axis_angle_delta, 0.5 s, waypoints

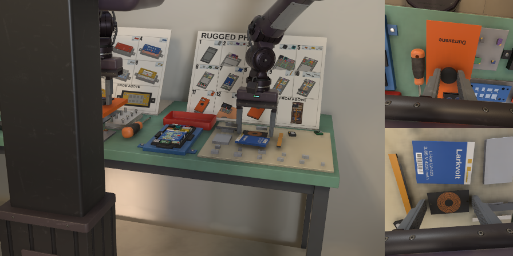R 509 -266 875, 0 0 -100, 1 100 0, 80. L 412 158 953, 0 0 -100, 0 100 0, 28. Base. Camera -723 -377 1283, 92 22 -31, 24 -97 2

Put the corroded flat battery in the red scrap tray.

right position: -0.8 1.4 4.6; rotation: -0.18 -0.98 -0.04 0.1
left position: 0.0 0.0 0.0; gripper: 0.0
base: 0.0 0.0 0.0
